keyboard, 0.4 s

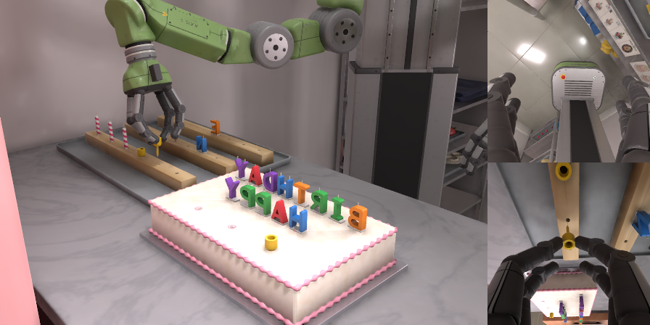R -172 314 968, 21 94 -27, 78 0 63, 12, tips 18 -13 146, 18 14 147, -18 22 147, -18 -22 147. L 504 365 909, 0 100 0, -100 0 4, 126, tips 18 74 147, 18 -74 147, -18 -74 147, -18 74 147. Base. Camera 414, 0 36 93, 100 1 0

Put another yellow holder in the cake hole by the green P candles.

R> d15 r46 s42 e15 x12
